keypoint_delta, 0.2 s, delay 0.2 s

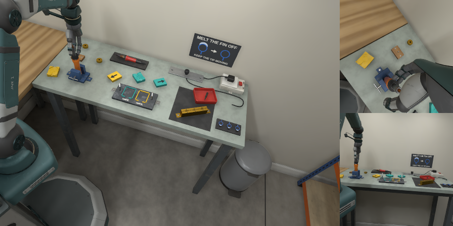R -329 705 829, -3 80 -60, 4 60 80, 48, tips 15 19 124, 24 80 126, 7 83 125. Base. Camera 860, 11 79 60, 99 -14 0

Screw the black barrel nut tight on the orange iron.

R551501468347503593425497540t500499500i499499500m500496500 B500500500
